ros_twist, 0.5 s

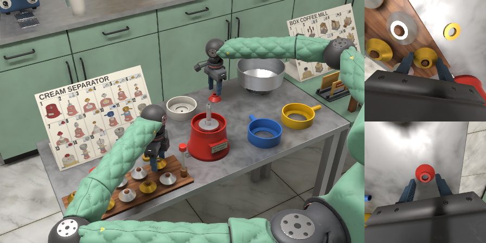R 992 -108 51, 0 0 -100, 100 5 0, 50. L 692 326 43, 0 -1 -100, 66 -76 1, 58. Base. Camera -320 736 1046, 71 -36 -60, -48 -88 -3

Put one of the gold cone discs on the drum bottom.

right_twist: {linear: {x: 0.000, y: -0.001, z: 0.000}, angular: {x: 0.00, y: 0.00, z: 0.00}}
right_gripper: {position: 0.050}
left_twist: {linear: {x: 0.008, y: -0.099, z: 0.170}, angular: {x: 0.00, y: 0.00, z: 0.00}}
left_gripper: {position: 0.048}
cmd_vel: {linear: {x: 0.000, y: 0.000}, angular: {z: -0.002}}
